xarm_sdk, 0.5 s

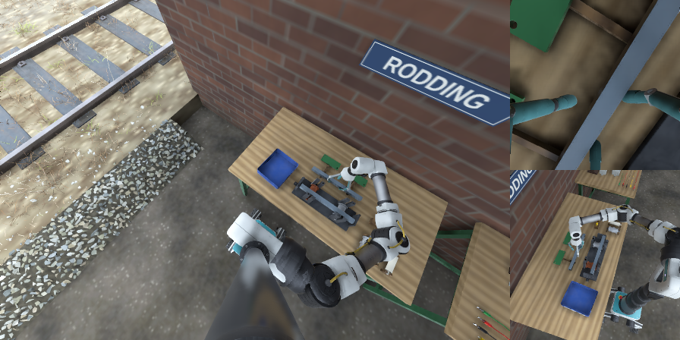R 616 -196 32, 0 0 -100, -100 0 0, 68, tips 0 -33 199, 38 23 199, -38 23 199. Base. Camera 24 26 1119, 28 22 -93, 61 -79 -1
arm.set_servo_cartesian([615.9, -196.4, 32.1, 179.9, 0.0, -90.0])
arm.set_gripper_position(332)
arm.move_thumb(0.0, -32.9, 199.5)
arm.move_index(37.9, 22.9, 199.2)
arm.move_middle(-38.3, 22.7, 199.4)
base.move(0.0, 0.0, 0.0)

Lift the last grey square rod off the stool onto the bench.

arm.set_servo_cartesian([608.7, -196.9, 84.9, 179.9, 0.0, -90.0])
arm.set_gripper_position(288)
arm.move_thumb(0.0, -32.9, 199.8)
arm.move_index(30.7, 17.8, 199.4)
arm.move_middle(-34.4, 19.7, 199.8)
base.move(0.0, 0.1, 0.0)
